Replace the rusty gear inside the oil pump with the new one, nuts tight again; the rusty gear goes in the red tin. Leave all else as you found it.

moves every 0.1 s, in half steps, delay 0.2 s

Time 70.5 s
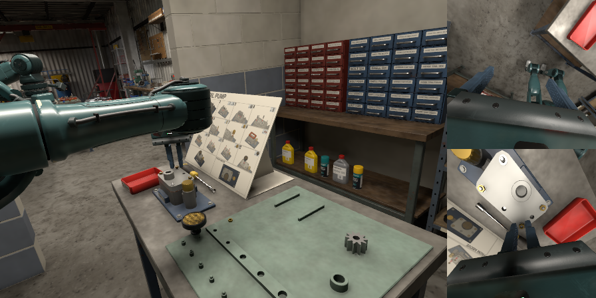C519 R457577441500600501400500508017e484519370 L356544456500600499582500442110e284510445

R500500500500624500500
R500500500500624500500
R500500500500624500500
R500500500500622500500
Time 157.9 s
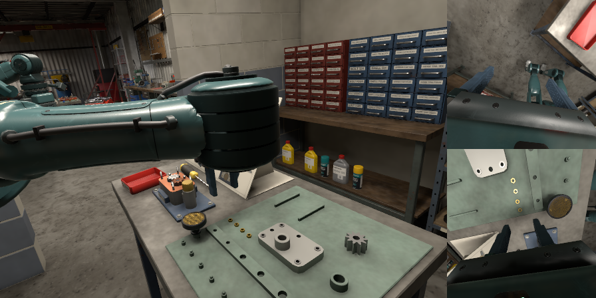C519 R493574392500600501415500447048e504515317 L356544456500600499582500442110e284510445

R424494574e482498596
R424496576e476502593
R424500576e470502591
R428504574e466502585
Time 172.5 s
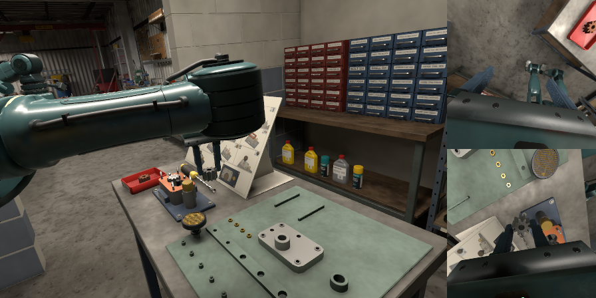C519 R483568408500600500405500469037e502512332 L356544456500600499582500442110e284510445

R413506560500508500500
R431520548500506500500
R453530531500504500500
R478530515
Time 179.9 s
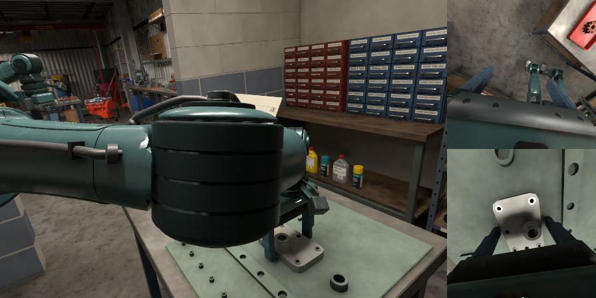C519 R526594360500600500415500447093e499518293 L356544456500600499582500442110e284510445

R500500500500500500460
R500500500500500500490
R500500500500500500490
R500500500500500500490
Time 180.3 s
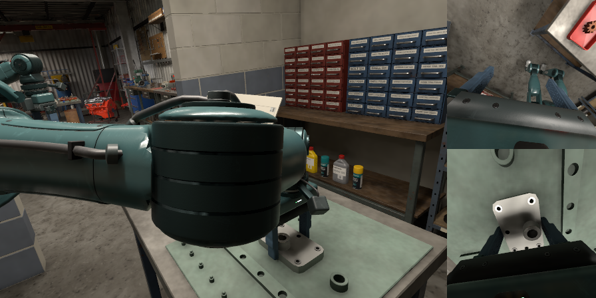C519 R526594360500600500415500447076e499518293 L356544456500600499582500442110e284510445

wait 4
R500496500
R500488500
R498476502
R496468504
R488460512
R478460521
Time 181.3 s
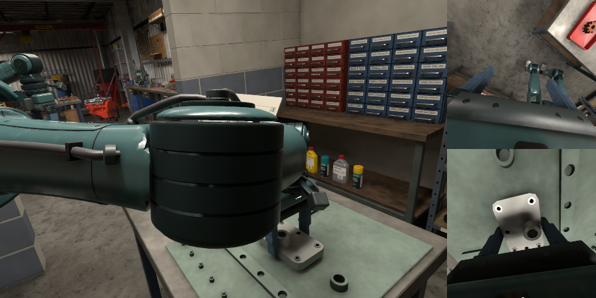C519 R526591360500600500415500447076e499517292 L356544456500600499582500442110e284510445

R463464535
R451470545
R441474553
R439474553
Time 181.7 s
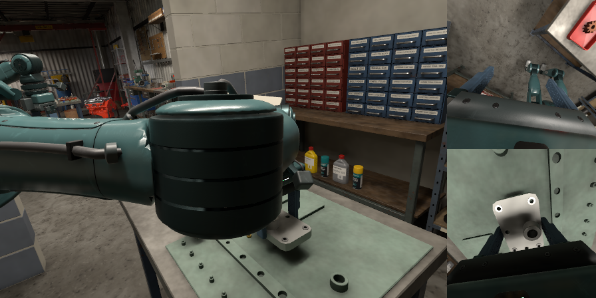C519 R520583366500600500415500447076e499516293 L356544456500600499582500442110e284510445

R439474555
R439474555
R439476555
R439474555e509488556
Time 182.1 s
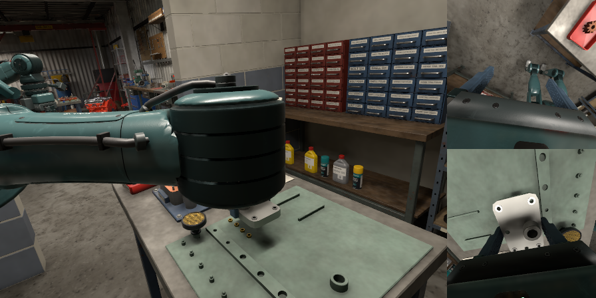C519 R507578377500600500415500447076e502516301 L356544456500600499582500442110e284510445

R439474555e509488558
R439474555e503488560
R439480555
R439482557
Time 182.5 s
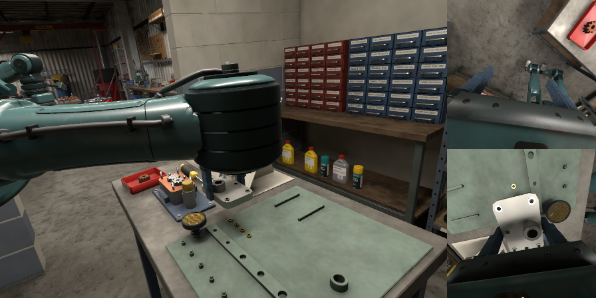C519 R494573389500600500415500447076e503514312 L356544456500600499582500442110e284510445

R437488557
R437492557
R437496557
R437496557
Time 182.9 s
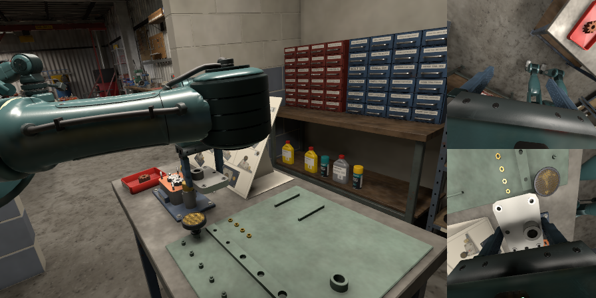C519 R481571401499600500415500447076e503513326 L356544456500600499582500442110e284510445

R437498557
R437498557e476496575
R439500555e472494573
R443502551e472496565
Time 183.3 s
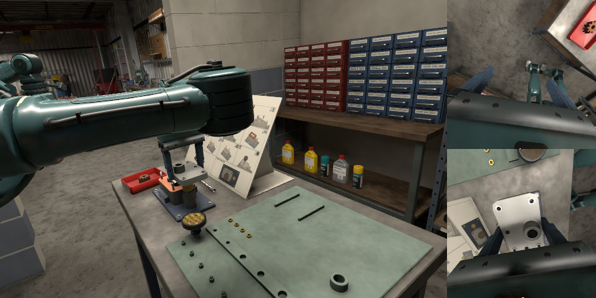C519 R468570413499600500415499447076e500513342 L356544456500600499582500442110e284510445

R455504541
R467506531
R482508516
R492506508
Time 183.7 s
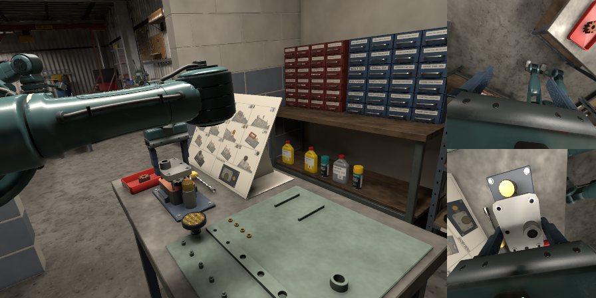C519 R457571423499600500415499447076e494513355 L356544456500600499582500442110e284510445

R498502502
R500500500500498498500
hold
R500498500500500500500
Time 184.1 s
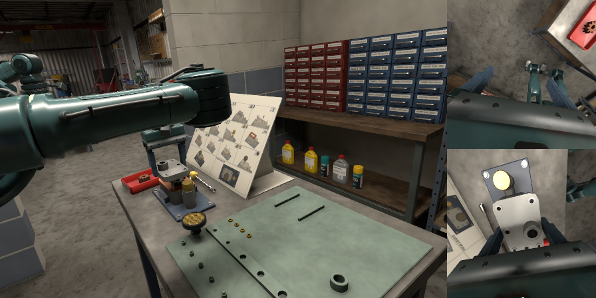C519 R455573424499600501415500447076e492514358 L356544456500600499582500442110e284510445

hold
R502498502
R504498506
R506500510
R508502510
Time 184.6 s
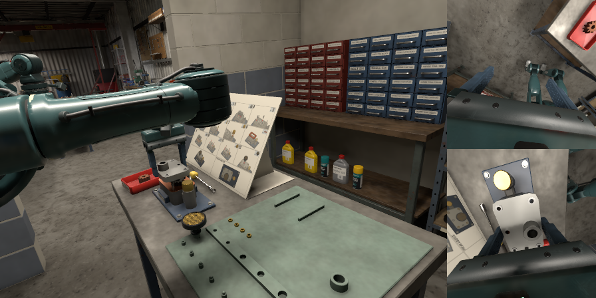C519 R456573424499600501415500447076e492514358 L356544456500600499582500442110e284510445

R508506508
R506508506
R502510504
R500510502
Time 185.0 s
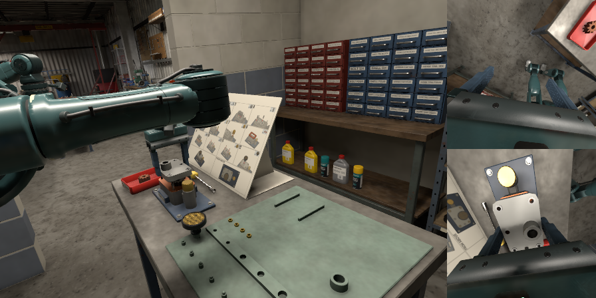C519 R457574426499600501415500447076e492514359 L356544456500600499582500442110e284510445

R500508500
hold
R500500500
hold
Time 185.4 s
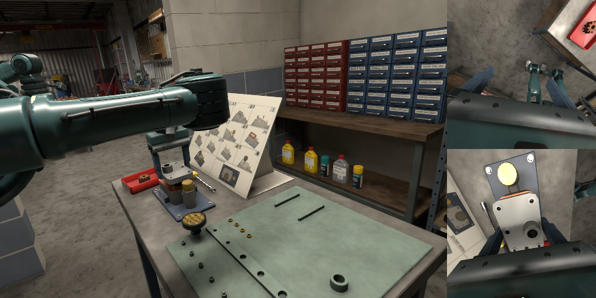C519 R457576427499600501415500447076e492515359 L356544456500600499582500442110e284510445

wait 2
R500502498
R500506498
R500512500
R500514500
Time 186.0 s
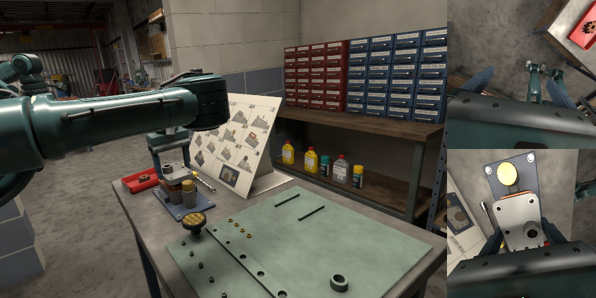C519 R457577427499600501415500447076e492516359 L356544456500600499582500442110e284510445

R500516500
R500514500
R500510500
R500506500
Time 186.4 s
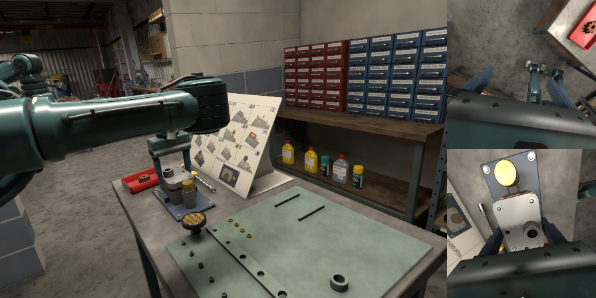C519 R457580427499600501415500447076e492517359 L356544456500600499582500442110e284510445

hold
hold
R500506500500500500516
hold
